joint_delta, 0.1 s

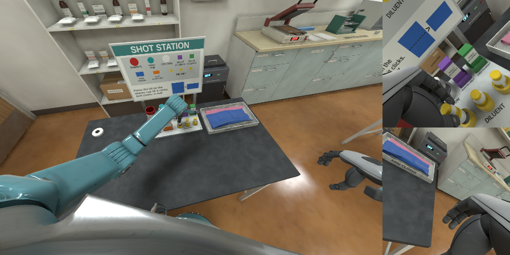R joints 12 111 -35 139 39 -37 75, 357 -377 203, 0 0 -100, 100 -1 0, 62, tips 15 8 124, 21 86 125, 4 85 125. L joints 40 12 -33 81 -3 -83 52, 586 191 80, 0 3 -100, -92 -40 -1, 15, tips 15 -31 124, 21 -62 125, 4 -60 125. Torso joints 359. Base. Camera 125 17 609, 61 14 -78, 22 -98 0

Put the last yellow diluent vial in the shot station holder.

R500500500500500500500501t500500500i500500500m500500500 L499499500496499505501485t501492498i499505498m500502499 B500500500
